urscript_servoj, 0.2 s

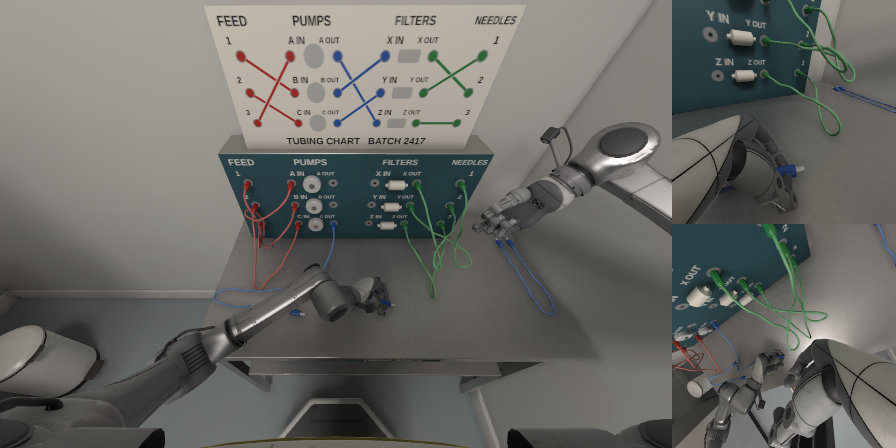R joints 24 76 -15 99 -59 91 -91, 461 -300 351, -32 93 -20, 22 -13 -97, 17, tips 16 27 122, 17 74 124, 7 47 80, -11 43 72. L joints 23 18 -50 102 -153 48 -123, 436 -156 18, -18 -60 -78, -96 29 0, 1, tips 18 -38 121, 19 -63 123, 7 -47 71, -11 -45 63. Torso joints 785. Base. Head 0 46. Camera 135 -3 685, 69 0 -72, 0 -100 0
servoj([0.4136, 1.3323, -0.2622, 1.7248, -1.0244, 1.5930, -1.5912]) # right
rq_move(213) # right
set_thumb([0.016, 0.027, 0.122]) # right
set_index([0.017, 0.074, 0.124]) # right
set_middle([0.007, 0.047, 0.080]) # right
set_ring([-0.011, 0.043, 0.072]) # right
servoj([0.3963, 0.3120, -0.8790, 1.7742, -2.6790, 0.8441, -2.1531]) # left
rq_move(252) # left
set_thumb([0.018, -0.038, 0.121]) # left
set_index([0.019, -0.063, 0.123]) # left
set_middle([0.007, -0.047, 0.071]) # left
set_ring([-0.011, -0.045, 0.063]) # left
set_torso([0.785])
set_base([0.000, 0.000, 0.0000])
set_head([0.0007, 0.8017])

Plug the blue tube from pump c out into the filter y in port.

servoj([0.4146, 1.3332, -0.2617, 1.7251, -1.0234, 1.5938, -1.5901]) # right
set_index([0.017, 0.074, 0.123]) # right
set_ring([-0.011, 0.043, 0.071]) # right
servoj([0.4030, 0.3028, -0.8222, 1.8528, -2.6538, 0.9525, -2.1054]) # left
rq_move(255) # left
set_thumb([0.019, -0.049, 0.118]) # left
set_index([0.021, -0.051, 0.118]) # left
set_middle([0.007, -0.047, 0.068]) # left
set_ring([-0.011, -0.046, 0.060]) # left
